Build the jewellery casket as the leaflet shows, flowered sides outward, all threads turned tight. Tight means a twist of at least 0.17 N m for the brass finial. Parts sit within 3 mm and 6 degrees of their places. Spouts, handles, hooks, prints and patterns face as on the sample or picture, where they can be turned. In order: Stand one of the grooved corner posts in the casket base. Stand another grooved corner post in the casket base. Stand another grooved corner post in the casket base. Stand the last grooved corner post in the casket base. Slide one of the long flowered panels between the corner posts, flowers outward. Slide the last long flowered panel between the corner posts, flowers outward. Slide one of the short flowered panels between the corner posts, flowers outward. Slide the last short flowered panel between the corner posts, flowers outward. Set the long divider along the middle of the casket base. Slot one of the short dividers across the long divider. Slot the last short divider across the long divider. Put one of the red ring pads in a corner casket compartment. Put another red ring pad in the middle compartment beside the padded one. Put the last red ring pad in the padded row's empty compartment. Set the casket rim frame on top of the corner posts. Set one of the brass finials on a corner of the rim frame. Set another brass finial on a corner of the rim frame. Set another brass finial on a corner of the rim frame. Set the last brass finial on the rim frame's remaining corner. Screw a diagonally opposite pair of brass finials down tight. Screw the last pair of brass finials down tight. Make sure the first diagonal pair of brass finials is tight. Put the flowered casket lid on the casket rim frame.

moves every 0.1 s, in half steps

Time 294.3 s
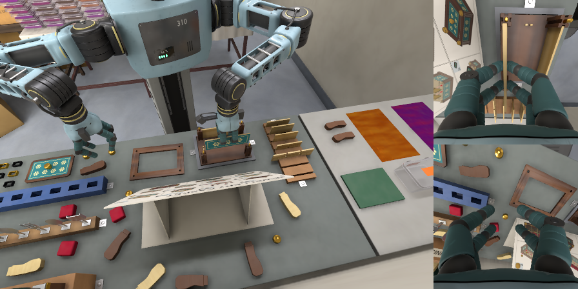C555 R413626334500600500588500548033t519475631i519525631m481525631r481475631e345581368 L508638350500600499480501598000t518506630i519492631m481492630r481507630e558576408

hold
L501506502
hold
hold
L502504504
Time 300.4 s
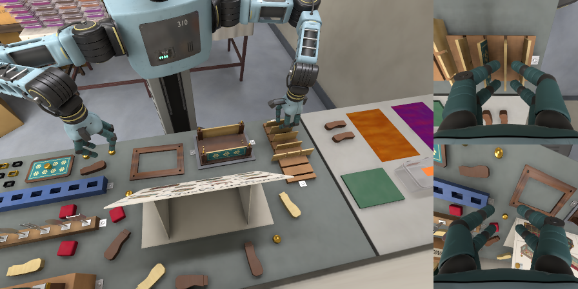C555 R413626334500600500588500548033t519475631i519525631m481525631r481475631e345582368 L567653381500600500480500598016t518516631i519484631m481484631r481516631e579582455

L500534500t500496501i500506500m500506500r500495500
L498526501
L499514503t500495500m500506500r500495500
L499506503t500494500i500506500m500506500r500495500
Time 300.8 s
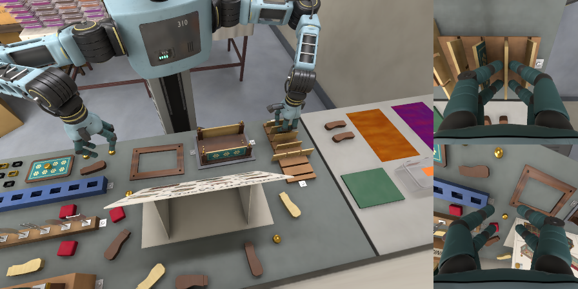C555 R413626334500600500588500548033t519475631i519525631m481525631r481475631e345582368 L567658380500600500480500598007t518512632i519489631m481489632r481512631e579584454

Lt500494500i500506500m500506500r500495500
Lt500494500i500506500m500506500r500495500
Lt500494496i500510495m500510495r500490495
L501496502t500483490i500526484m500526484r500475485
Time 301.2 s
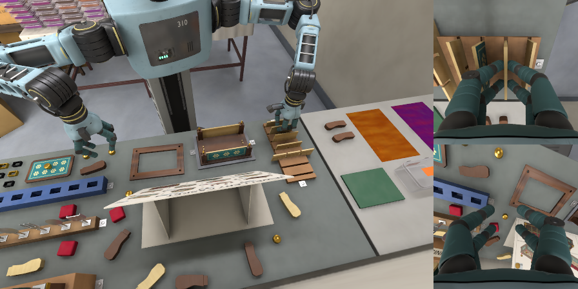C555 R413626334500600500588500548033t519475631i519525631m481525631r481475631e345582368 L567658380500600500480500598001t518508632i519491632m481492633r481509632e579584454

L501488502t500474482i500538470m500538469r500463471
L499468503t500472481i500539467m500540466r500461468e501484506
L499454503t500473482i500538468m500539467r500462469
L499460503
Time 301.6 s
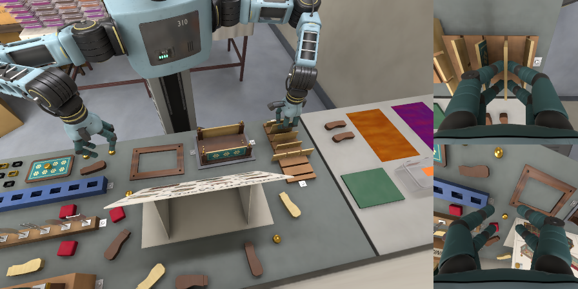C555 R413626334500600500588500548033t519475631i519525631m481525631r481475631e345581368 L567654380500600500480500598000t518507630i519493631m481493631r481507631e579582454

hold
hold
hold
hold
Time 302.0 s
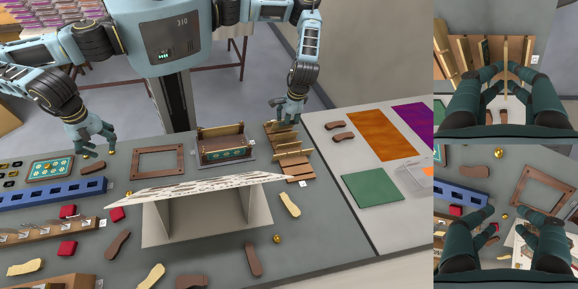C555 R413626334500600500588500548033t519475631i519525631m481525631r481475631e345581368 L567651380500600500480500598000t518507630i519493631m481493631r481507631e579581455

L498498501
L488490499499496498500
L473474496499486498500
L452452489500472500500
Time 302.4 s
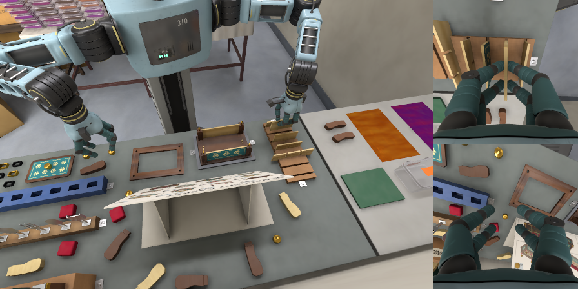C555 R413626334500600500588500548033t519475631i519525631m481525631r481475631e345581368 L565649380500600500476500597000t518507630i519493631m481493631r481507631e579581454

L428432482500460500500
L406420478500450500500
L391418474500440500500
L376430471500432500500e484464423
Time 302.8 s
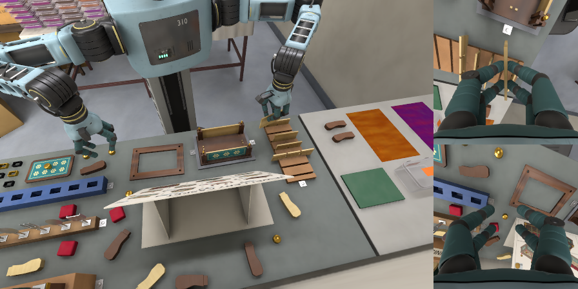C555 R413626334500600500588500548033t519475631i519525631m481525631r481475631e345581368 L549636375501600500448501585000t518507630i519493631m481493631r481507631e578577448

L366450469500426500500
L358472466500422500500
L353486466500420500500
L351496466498418501500
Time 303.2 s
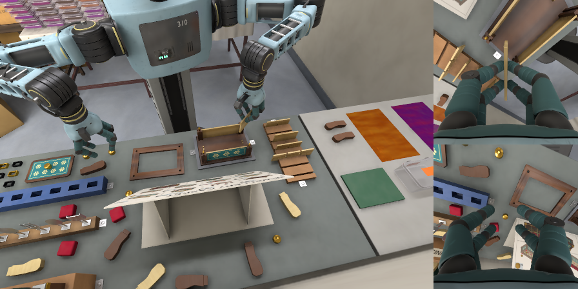C555 R413626334500600500588500548033t519475631i519525631m481525631r481475631e345581368 L525631369502600501415501553000t518507630i519493631m481493631r481507631e573572431

L351502466498418501500
L352512465498418501500
L356522467498422501500
L368528470498428501500e413500407
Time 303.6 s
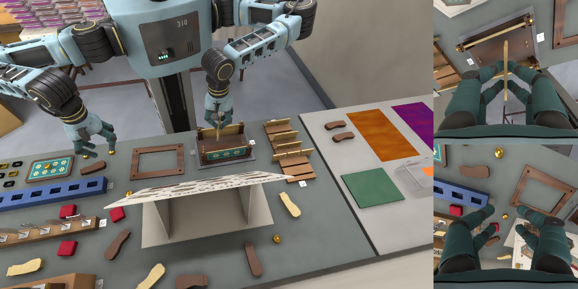C555 R413626334500600500588500548033t519475631i519525631m481525631r481475631e346581368 L500633363503600501400502509000t518507630i519493631m481493631r481507631e561571411

L389532475498438501500
L419534481496454502500
L450540489496472502500
L476536496498486501500t500474483
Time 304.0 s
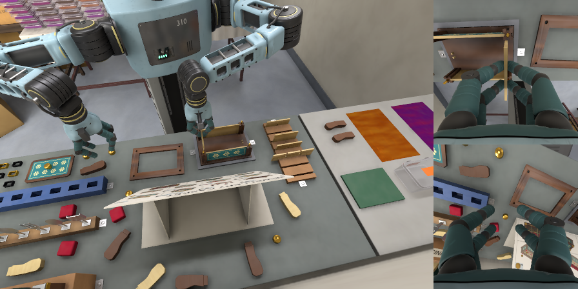C555 R413626334500600500588500548033t519475631i519525631m481525631r481475631e345581368 L486639360502600501401502483000t518507630i519493631m481493631r481507631e549572401

hold
hold
hold
L501500502498500501500
hold
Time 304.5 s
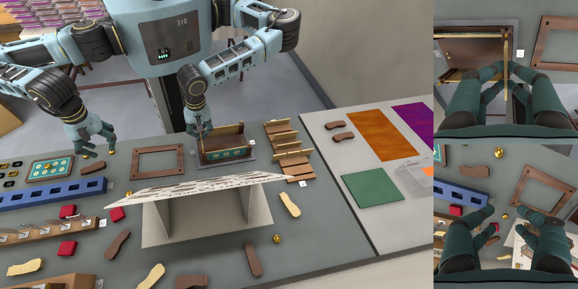C555 R413626334500600500588500548033t519475631i519525631m481525631r481475631e345581368 L486641359502600501402502482000t518507630i519493631m481493631r481507631e548573400

hold
L501506502
L501512502
L501514502
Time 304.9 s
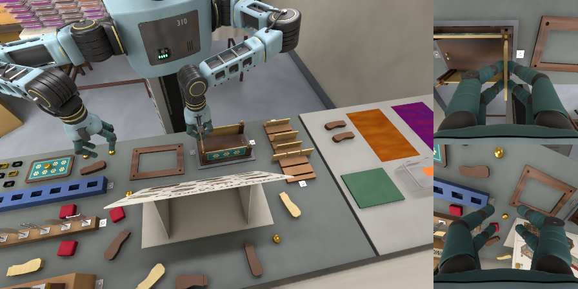C555 R413626334500600500588500548033t519475631i519525631m481525631r481475631e345581368 L486642359502600501402502482000t518507630i519493631m481493631r481507631e548574400

L501512502
L501510502
L502508504
hold
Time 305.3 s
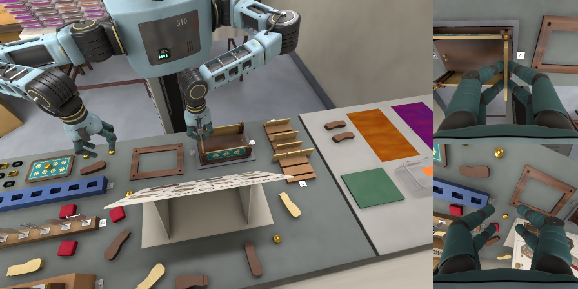C555 R413626334500600500588500548033t519475631i519525631m481525631r481475631e345581368 L486644359502600501402502482000t518507630i519493631m481493631r481507631e548575399

hold
L501500502
hold
hold
L499514503
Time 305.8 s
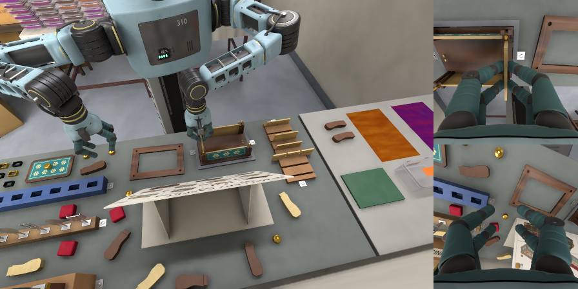C555 R413626334500600500588500548033t519475631i519525631m481525631r481475631e345581368 L486644359502600501402502482000t518507630i519493631m481493631r481507631e548575400

L499530503
L502544504
L502546504
L502542504
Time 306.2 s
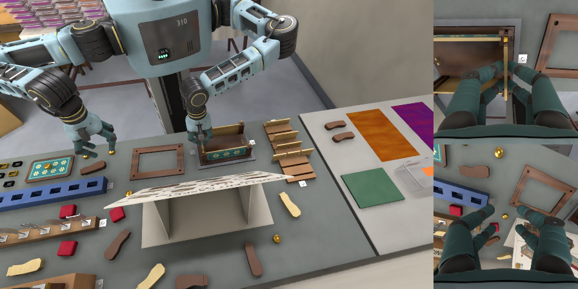C555 R413626334500600500588500548033t519475631i519525631m481525631r481475631e345581368 L486652359502600501402502482000t518507630i519493631m481493631r481507631e548578399

L501536502
L501526502
L501520502
Lt500475484i500538467m500539466
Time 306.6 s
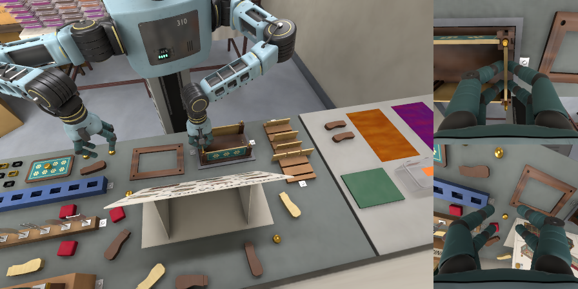C555 R413626334500600500588500548033t519475631i519525631m481525631r481475631e345581368 L486656359502600501402502482000t518507630i519493631m481493631r481507631e547581398

hold
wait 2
Lt500486493i500522487m500523486r500478487
L501502502t500499500i500499500m500499500r500499500
L501500502t500502500i500498500m500498500r500502500
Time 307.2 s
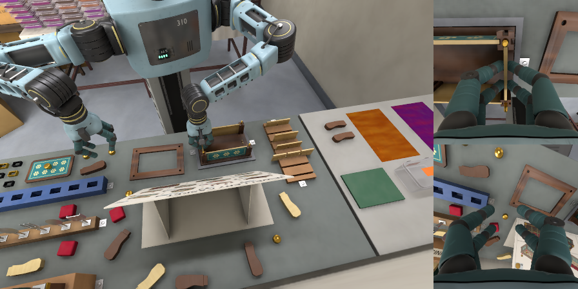C555 R413626334500600500588500548033t519475631i519525631m481525631r481475631e345581368 L486657359502600501402502482001t518508631i519491631m481491632r481508631e547581398

L502494504t500504500i500497500m500496500r500504500
L502476504t500508500i500494500m500493500r500507500
L502454504501500502500t500508500i500493500m500492499r500507500
L499440503500500504500t500504500i500495500m500495500r500505500
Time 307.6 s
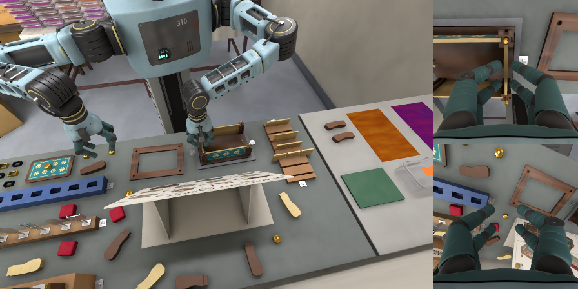C555 R413626334500600500588500548033t519475631i519525631m481525631r481475631e345581368 L486652359502600501402502482015t518516631i519485631m481485631r481515631e548579399

L501440502498500505500r500502500
L499458503
L501478502
hold
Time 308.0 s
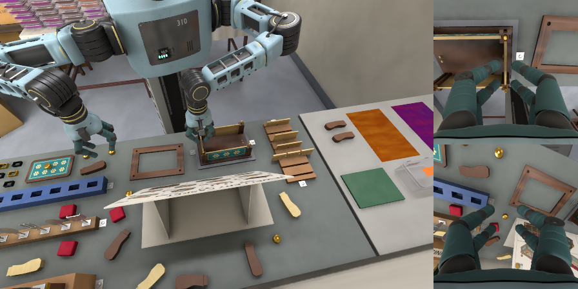C555 R413626334500600500588500548033t519475631i519525631m481525631r481475631e345581368 L486645359499600500402499482016t518516631i519484631m481483631r481516631e549576400

hold
hold
L509476504500496500500
L523452506500488500500
L555438511500470500500
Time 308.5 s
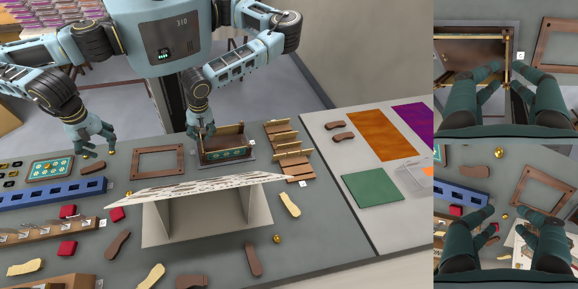C555 R413626334500600500588500548033t519475631i519525631m481525631r481475631e345581368 L487642359500600500402500479016t518516631i519484631m481483631r481516631e551575401

L586442515500454500500
L617458519500436500500
L636472521500426500500e574482586
L648486522502418499500
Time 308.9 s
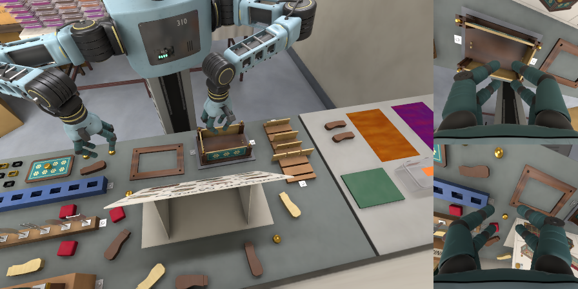C555 R413626334500600500588500548033t519475631i519525631m481525631r481475631e345581368 L505634362499600499414499449016t518516631i519484631m481483631r481516631e562571413

L650492523502416499500
L651500525502416499500
L653504524502416499500
L653510524501416497500
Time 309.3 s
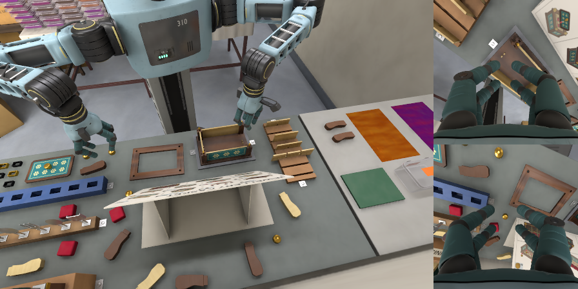C555 R413626334500600500588500548033t519475631i519525631m481525631r481475631e345581368 L530633365499600499448499414016t518516631i519484631m481483631r481516631e573571429

L653514524501416497500
L650522523501416497500e523510571
L644534524502420499500
L622552519501432497500
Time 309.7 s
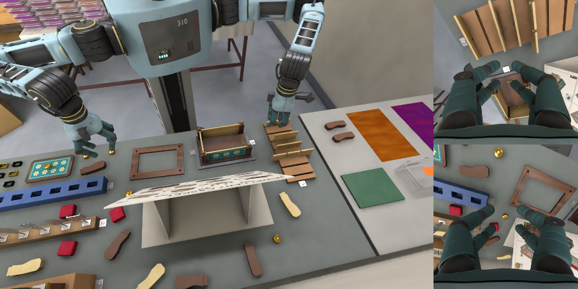C555 R413626334500600500588500548033t519475631i519525631m481525631r481475631e345581368 L556637369499600500495500400016t518516631i519484631m481483631r481516631e577573442

L593570516501448497500
L556572510499468498500
L530566505499484498500
L511542504
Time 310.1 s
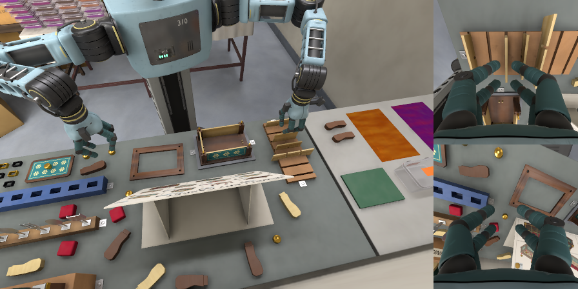C555 R413626334500600500588500548033t519475631i519525631m481525631r481475631e345581368 L568648371499600500519500402016t518516631i519484631m481483631r481516631e578578445

hold
L499506503
hold
hold
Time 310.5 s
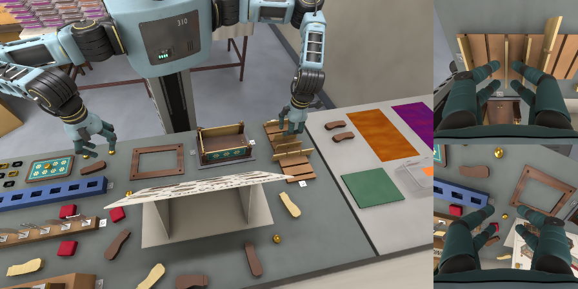C555 R413626334500600500588500548033t519475631i519525631m481525631r481475631e345581368 L568651371500600500519500402016t518516631i519484631m481483631r481516631e578579445

hold
L503514501
L504526500
L504536500
L501534502t500496501i500505500m500506500r500495500
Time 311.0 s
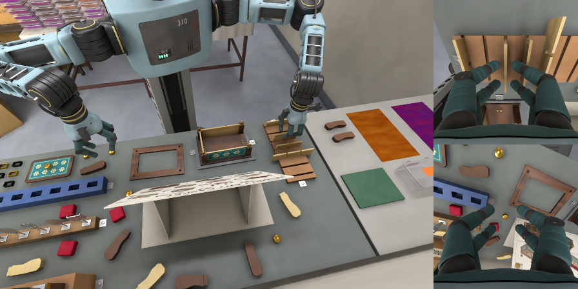C555 R413626334500600500588500548033t519475631i519525631m481525631r481475631e345581368 L569655371500600500519500402016t518516631i519484631m481483631r481516631e578580444

L501524502500498500500
L499514503t500495500i500505500m500506500r500495500
Lt500494500i500505500m500506500r500495500
Lt500494500i500505500m500506500r500495500
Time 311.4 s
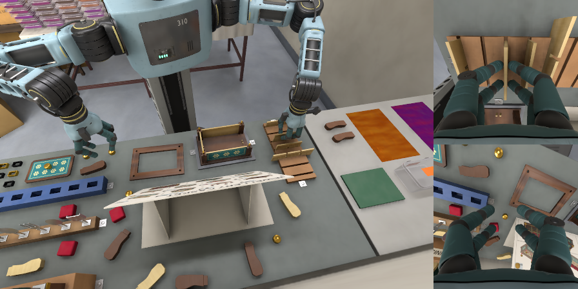C555 R413626334500600500588500548033t519475631i519525631m481525631r481475631e345581368 L569658371500600500520500402005t518511631i519489631m481490632r481511631e578581444

Lt500494500i500505500m500506500r500495500
Lt500494497i500508497m500509496r500493497
L501496502t500484491i500524486m500525485r500477487
L501488502t500475483i500537472m500537471r500464473
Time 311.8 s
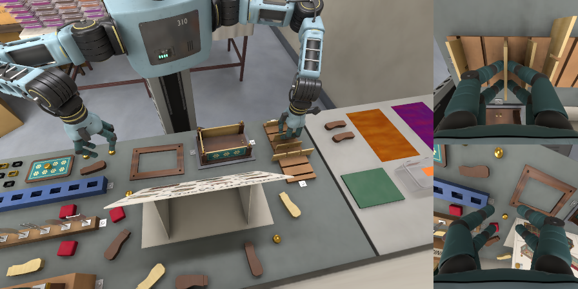C555 R413626334500600500588500548033t519475631i519525631m481525631r481475631e345581368 L569658371500600500520500402000t518507631i519492631m481493632r481508631e578581444

L501468502t500472480i500539467m500540466r500461468
L499452503t500473482i500538469r500462469
L499460503m500539467
L499478503
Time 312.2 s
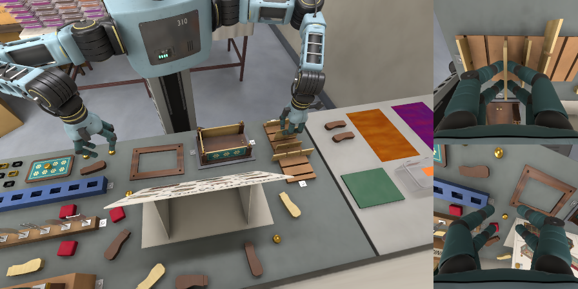C555 R413626334500600500588500548033t519475631i519525631m481525631r481475631e345581368 L569651371500600500520500402000t518507630i519493631m481493631r481507631e578579445

hold
hold
hold
hold
L483488502500518500500
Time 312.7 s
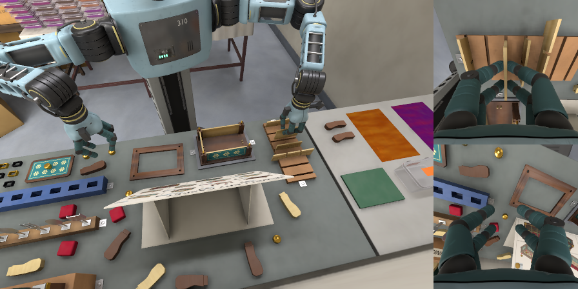C555 R413626334500600500588500548033t519475631i519525631m481525631r481475631e345581368 L569651371500600500520500402000t518507630i519493631m481493631r481507631e578579445

L466476499500538500500e497484490
L443462497500562500500
L428454496502578499500
L418450497502590499500
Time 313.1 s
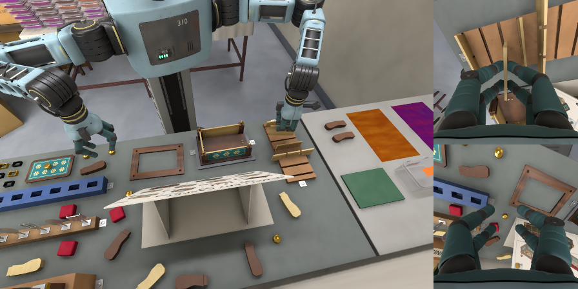C555 R413626334500600500588500548033t519475631i519525631m481525631r481475631e345581368 L561646370500600500490500401000t518507630i519493631m481493631r481507631e577576443

L413450497502596499500
L411456498501598502500
L411466498501600502500
L411478496501600502500e486486458
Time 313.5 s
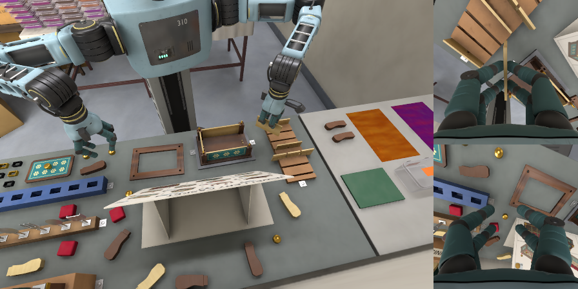C555 R413626334500600500588500548033t519475631i519525631m481525631r481475631e345581368 L546638369501600500437501422000t518507630i519493631m481493631r481507631e576574438

L411488496503598501500
L418496497501592502500
L428504498501580502500
L448518499501558502500
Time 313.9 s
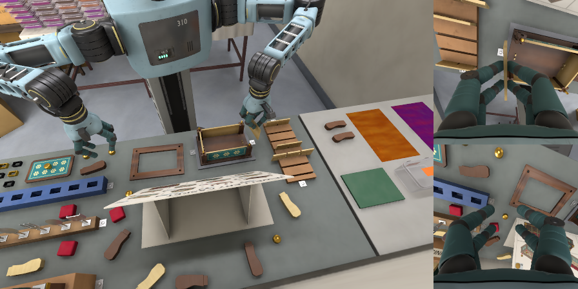C555 R413626334500600500588500548033t519475631i519525631m481525631r481475631e345581368 L532637368501600501405501467000t518507630i519493631m481493631r481507631e573572431

L470530502501534502500
L487526502
hold
hold
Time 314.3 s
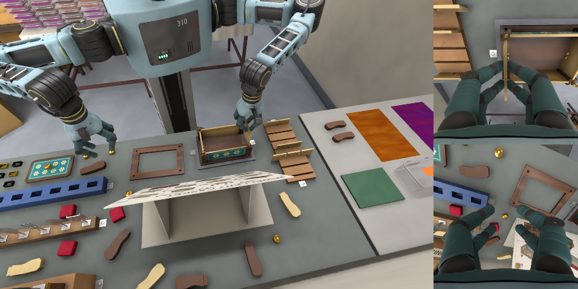C555 R413626334500600500588500548033t519475631i519525631m481525631r481475631e345581368 L528641368501600502402501482000t518507630i519493631m481493631r481507631e572574428

hold
Lt500474483i500538468
hold
L501502502
L501508502
L501510502499500498500
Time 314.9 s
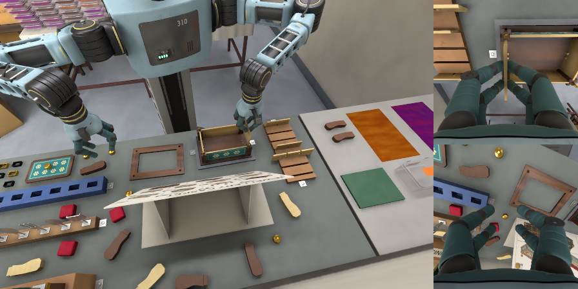C555 R413626334500600500588500548033t519475631i519525631m481525631r481475631e345581368 L528642368501600501402501482000t518507630i519493631m481493631r481507631e572574428

L501510502
L501510502
L499510503
hold
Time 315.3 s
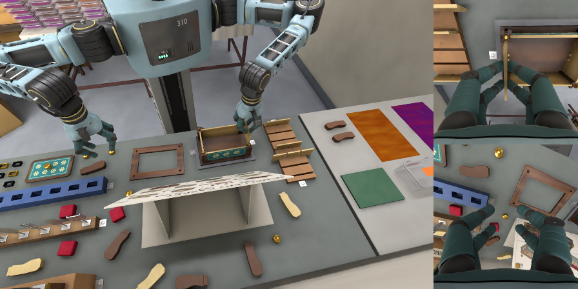C555 R413626334500600500588500548033t519475631i519525631m481525631r481475631e345581368 L528644368501600501402502482000t518507630i519493631m481493631r481507631e572575427

L500504504
hold
hold
hold
